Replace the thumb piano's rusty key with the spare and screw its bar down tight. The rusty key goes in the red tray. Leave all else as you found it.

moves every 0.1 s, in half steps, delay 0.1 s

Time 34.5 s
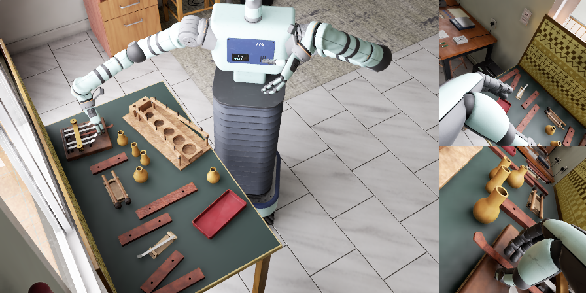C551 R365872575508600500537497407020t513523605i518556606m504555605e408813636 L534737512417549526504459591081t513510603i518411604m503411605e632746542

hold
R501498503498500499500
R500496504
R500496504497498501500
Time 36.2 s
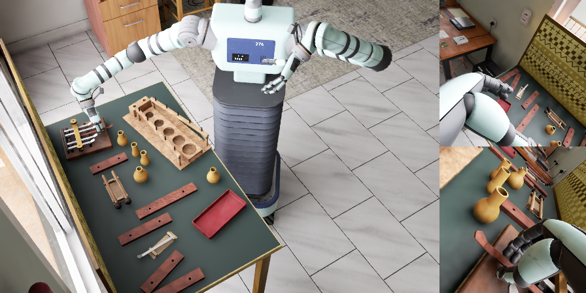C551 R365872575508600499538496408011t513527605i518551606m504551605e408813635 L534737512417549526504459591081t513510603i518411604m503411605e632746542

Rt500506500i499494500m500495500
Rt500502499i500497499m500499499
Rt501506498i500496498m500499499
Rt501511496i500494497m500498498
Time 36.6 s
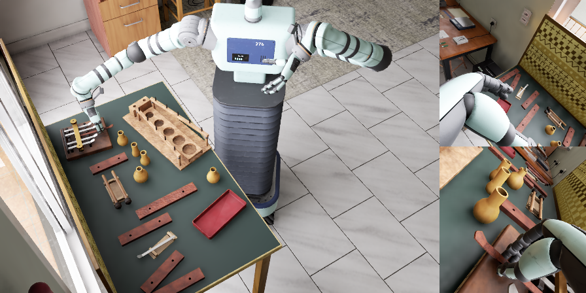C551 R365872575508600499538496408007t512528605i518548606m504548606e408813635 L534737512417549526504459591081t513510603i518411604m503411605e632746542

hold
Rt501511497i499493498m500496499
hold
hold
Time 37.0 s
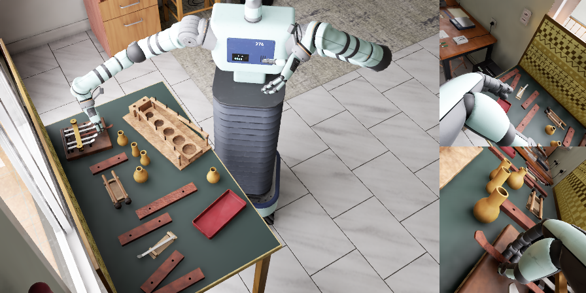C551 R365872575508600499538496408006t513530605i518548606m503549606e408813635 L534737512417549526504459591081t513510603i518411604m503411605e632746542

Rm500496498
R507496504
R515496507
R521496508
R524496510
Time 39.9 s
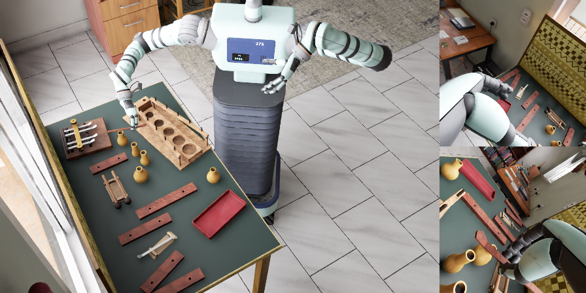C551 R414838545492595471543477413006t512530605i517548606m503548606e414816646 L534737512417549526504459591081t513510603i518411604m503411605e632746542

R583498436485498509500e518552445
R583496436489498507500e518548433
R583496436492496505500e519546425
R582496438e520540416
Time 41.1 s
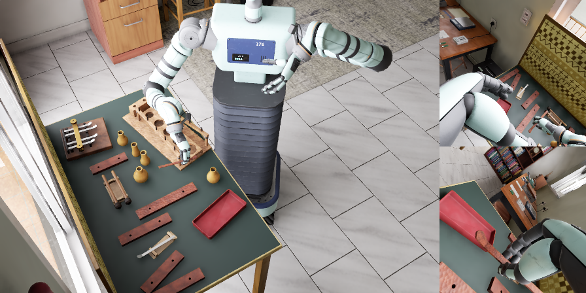C551 R467838502496597477548482414006t512530605i517548606m503548606e430831587 L534738512417549526504459591081t513510603i518411604m503411605e632746542

R581512440518496490500e559490417
R577524442516498489500e565492430
R572538446516498489500e563492441
R566554452514498490500
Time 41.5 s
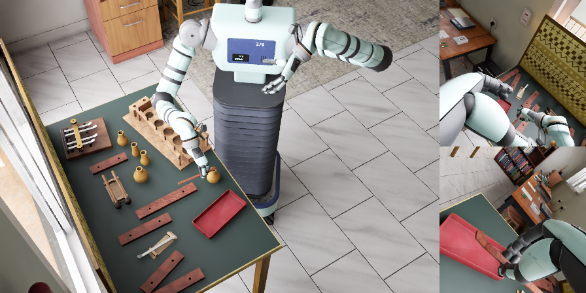C551 R485842488503600491549491413006t512530605i517548606m503548606e443828571 L534737512417549526504459591081t513510603i518411604m503411605e632746542

R558566456511498493500
R551572461509498494500
R542572467509498494500
R531560477506498494500
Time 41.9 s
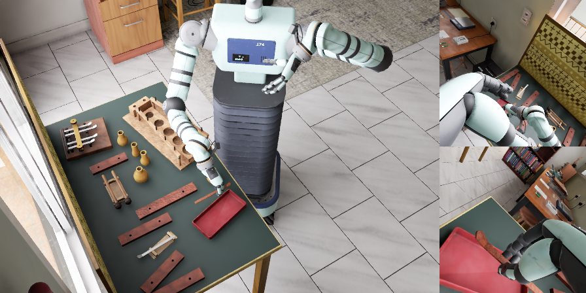C551 R497855480508600500550496413006t512530605i517548606m503549606e452827565 L534737512417549526504459591081t513510603i518411604m503411605e632746542

R521540485503500495500
R509520494
R500504500
hold
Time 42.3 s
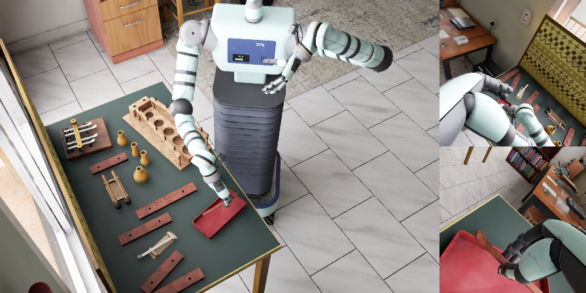C551 R502865476511599504550498414006t512530605i517548606m503549606e459826561 L534737512417549526504459591081t513510603i518411604m503411605e632746542

R498498503500500500500
hold
R501500503
R502518501497502498500
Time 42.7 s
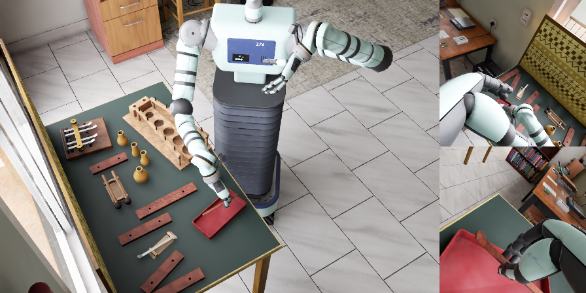C551 R502866476511599504550498414006t512530605i517548606m503549606e459826562 L534737512417549526504459591081t513510603i518411604m503411605e632746542

R504540500495504497500t502510497e504504505
R504550500e502500501
R499546502497502501500e506498499
R499536502e507500500
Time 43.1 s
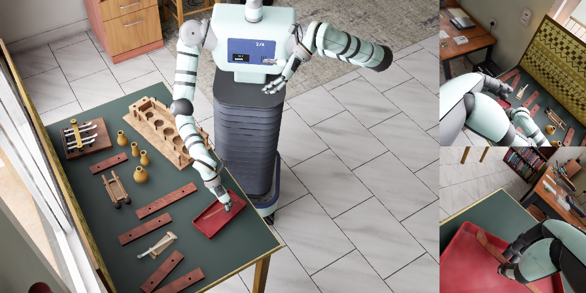C551 R503876475512599502549496413006t512530605i517548606m503548606e459827562 L534738512417549526504459591081t513510603i518411604m503411605e632746542

R499522502498500499500
hold
hold
hold
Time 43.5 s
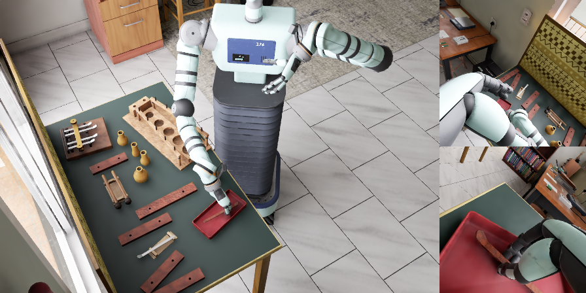C551 R503879475512599501549495413006t512530605i517548606m503548606e460827562 L534737512417549526504459591081t513510603i518411604m503411605e632746542

R498498503
hold
Rt500505499i500496499m500498500
Rt499500500i500499500m500500501
Rt500499500i500501500m500501500
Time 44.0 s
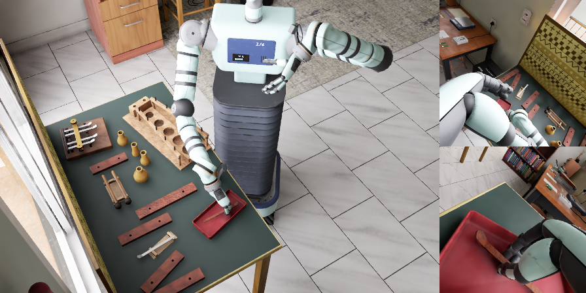C551 R503879475512599501549495413006t512530605i517548606m503548606e460827562 L534737512417549526504459591081t513510603i518411604m503411605e632746542

Rt500499500i500502500m500502500
Rt500499500i500503500m500503500
Rt500498500i500503500m500504500
Rt501492499i500508499m500509499
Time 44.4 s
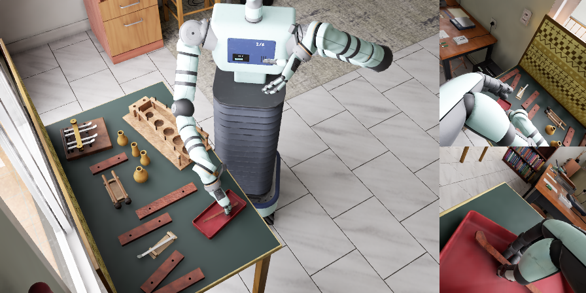C551 R503879475512599501549495413011t512527605i518550606m503550606e460827562 L534737512417549526504459591081t513510603i518411604m503411605e632746542

Ri500506499
Rt501493499m500504500
Rt500499500
Rt500501500m500499500
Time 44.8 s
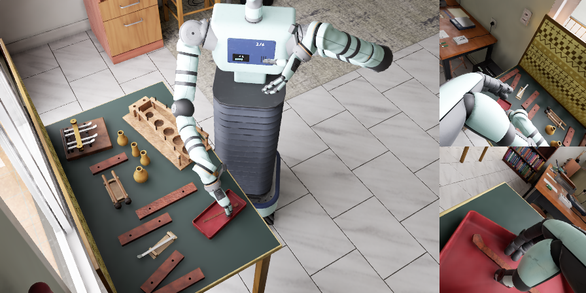C551 R503879475512599501549495413025t513520604i518557605m503558605e460827562 L534737512417549526504459591081t513510603i518411604m503411605e632746542

hold
hold
Rt500501500
hold
hold
R498496503
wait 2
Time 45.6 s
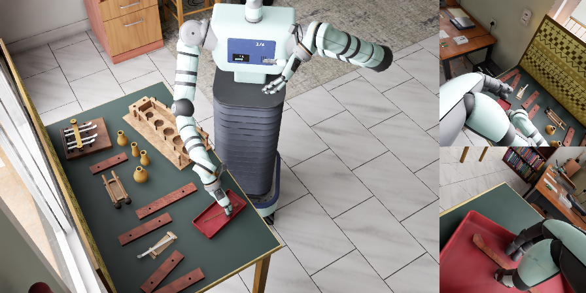C551 R503879475512599501549495413023t513522604i518557605m503557605e460827563 L534737512417549526504459591081t513510603i518411604m503411605e632746542

hold
R499480502
R499460502
R493438500497502501500
R482422498494506501500
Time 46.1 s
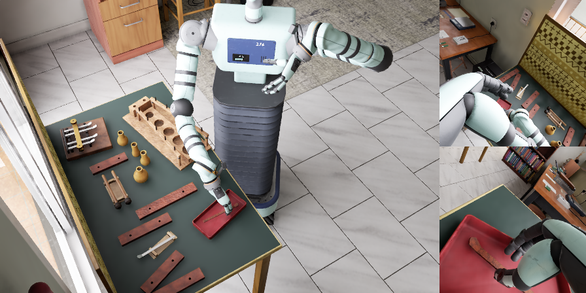C551 R502874475512599501548495413023t513522604i518557605m503557605e457827563 L534737512417549526504459591081t513510603i518411604m503411605e632746542

R461422494486514503500
R440432490479522503500
R425444488475528503500
R420450485472530504500
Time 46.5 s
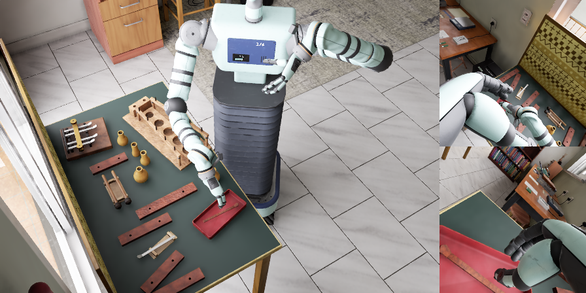C551 R494860473510599490540487409023t513522604i518557605m503557605e451827565 L534737512417549526504459591081t513510603i518411604m503411605e632746542

R418454484470530502500
R421456486471530501500
R429460488474526500500
R444468491477520499500
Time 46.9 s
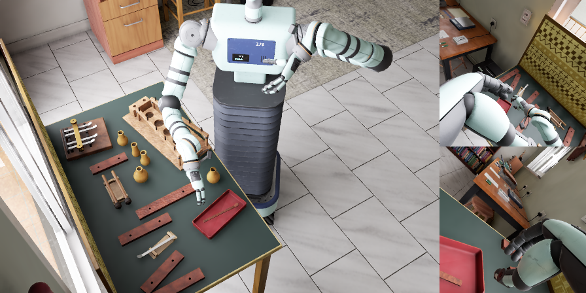C551 R477850469504595468519468407023t513522604i518557605m503557605e445830572 L534737512417549526504459591081t513510603i518411604m503411605e632746542

R468480494487512499500
R488492500496504500500
hold
hold
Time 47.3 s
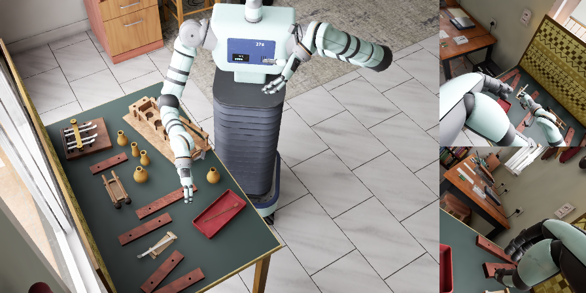C551 R469845467501591458510458410023t513522604i518557605m503557605e444832575 L534737512417549526504459591081t513510603i518411604m503411605e632746542

hold
hold
R501498503 B502501501
B508504503
B516509506
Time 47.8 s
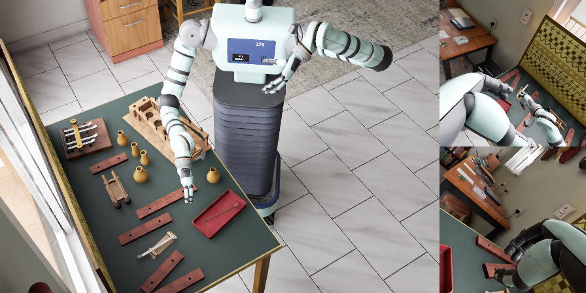C551 R469845467501591458510458410023t513522604i518557605m503557605e444832575 L534737512417549525504460591081t513510603i518411604m503411605e632746542

B525515510
B533520513
B540524516
B546527518
